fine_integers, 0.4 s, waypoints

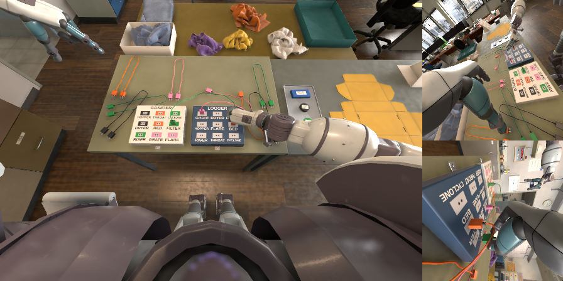R 490 -119 95, 79 9 -61, 0 99 16, 9, tips 21 38 153, 23 79 155, 8 56 78. L 560 468 348, 0 0 -100, -26 97 0, 85, tips 22 14 152, 22 -129 153, 8 -54 93. Base. Head 0 69. Camera 92 0 697, 36 0 -93, 0 -100 0
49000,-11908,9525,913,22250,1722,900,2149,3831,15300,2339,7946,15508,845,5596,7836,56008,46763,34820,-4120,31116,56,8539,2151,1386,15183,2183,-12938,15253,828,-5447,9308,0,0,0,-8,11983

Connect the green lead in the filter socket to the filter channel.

49097,-11758,8902,1297,22208,2015,0,2249,4631,15100,2439,7146,15308,843,5602,7835,56002,46765,34791,-4121,31117,57,8531,2146,1365,15190,2259,-12951,15253,841,-5394,9352,-7,-2,0,-8,11978
